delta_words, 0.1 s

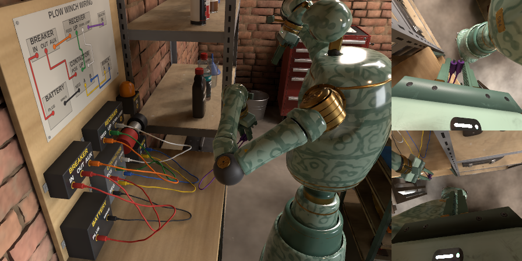R 310 376 1200, -34 94 2, 6 0 100, 6. L 193 625 1045, 30 92 25, 63 1 -77, 29. Base. Camera 794, 0 50 87, 100 0 0

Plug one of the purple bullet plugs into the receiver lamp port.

R right 0 open 2 L left 8 up 7 away 12 ccw 9 tipright 1 close 3 B500500500
